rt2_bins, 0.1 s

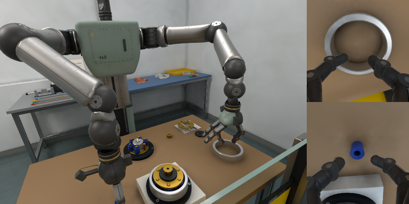R 603 -117 58, 0 1 -100, -100 -6 0, 39, tips 0 -29 145, 23 98 133, 0 27 146, -23 98 133. L 553 384 69, 1 -1 -100, 44 90 0, 29, tips 0 24 145, 23 -102 129, 0 -23 147, -23 -102 129. Base. Camera 981 -124 494, -87 33 -36, 38 92 -6

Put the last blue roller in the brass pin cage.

0 128 127 124 128 128 128 176 128 129 128 128 128 128 128 128 128 128 128 128 128 128 128 128 128 128 196 128 128 128 128 128 128 128 128 128 128 128 128 128 128 128
